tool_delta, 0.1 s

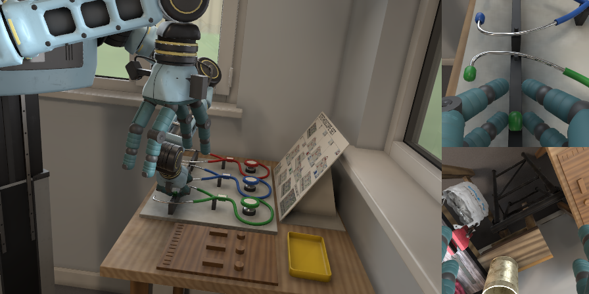R -59 188 521, 0 100 0, 55 0 84, 112, tips 19 -66 131, 19 66 131, -19 66 131, -19 -66 131. L -91 466 997, 6 71 71, 100 0 -9, 11, tips 18 13 131, 19 -14 131, -19 -14 132, -19 14 132. Base. Camera 522, 3 31 95, 100 -9 0

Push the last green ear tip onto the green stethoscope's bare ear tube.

R500500500500500500500 L503496496500500500501t500500501i500500500r500499499 B500500500
